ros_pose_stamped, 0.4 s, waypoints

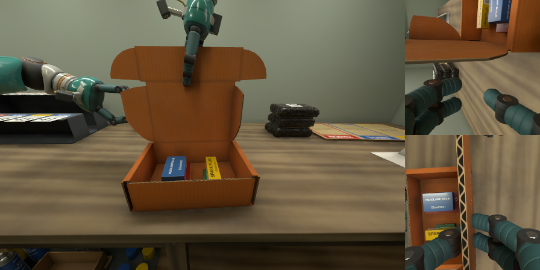R 544 18 1055, 0 24 -97, 100 2 0, 0, tips 0 -9 145, 12 5 145, -12 5 147. L 580 172 973, 1 -92 -40, 0 40 -92, 22, tips 0 20 145, 12 -19 146, -12 -19 146. Base. Head -2 23. Camera 200 -4 1056, 92 -4 -38, -4 -100 0
right_pose: {position: {x: 0.5438, y: 0.0185, z: 1.0554}, orientation: {x: -0.696, y: -0.708, z: -0.085, w: 0.086}}
right_gripper: {position: 0.0000}
right_thumb: {thumb_x: 0.0000, thumb_y: -0.0087, thumb_z: 0.1446}
right_index: {index_x: 0.0115, index_y: 0.0054, index_z: 0.1453}
right_middle: {middle_x: -0.0115, middle_y: 0.0053, middle_z: 0.1466}
left_pose: {position: {x: 0.5801, y: 0.1722, z: 0.9731}, orientation: {x: -0.004, y: 0.837, z: -0.547, w: 0.003}}
left_gripper: {position: 0.0218}
left_thumb: {thumb_x: 0.0000, thumb_y: 0.0202, thumb_z: 0.1452}
left_index: {index_x: 0.0115, index_y: -0.0190, index_z: 0.1463}
left_middle: {middle_x: -0.0115, middle_y: -0.0185, middle_z: 0.1463}
base: {forward: 0.0000, left: 0.0000, turn_left: 0.000}
head: {pan: -0.041, tilt: 0.393}

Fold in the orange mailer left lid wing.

right_pose: {position: {x: 0.5444, y: 0.0183, z: 1.0524}, orientation: {x: -0.696, y: -0.708, z: -0.085, w: 0.087}}
right_thumb: {thumb_x: 0.0000, thumb_y: 0.0145, thumb_z: 0.1311}
right_index: {index_x: 0.0115, index_y: -0.0097, index_z: 0.1371}
right_middle: {middle_x: -0.0115, middle_y: -0.0141, middle_z: 0.1363}
left_pose: {position: {x: 0.5799, y: 0.1721, z: 0.9729}, orientation: {x: -0.004, y: 0.837, z: -0.547, w: 0.003}}
left_gripper: {position: 0.0220}
left_thumb: {thumb_x: 0.0000, thumb_y: 0.0203, thumb_z: 0.1452}
left_index: {index_x: 0.0115, index_y: -0.0183, index_z: 0.1462}
left_middle: {middle_x: -0.0115, middle_y: -0.0189, middle_z: 0.1464}
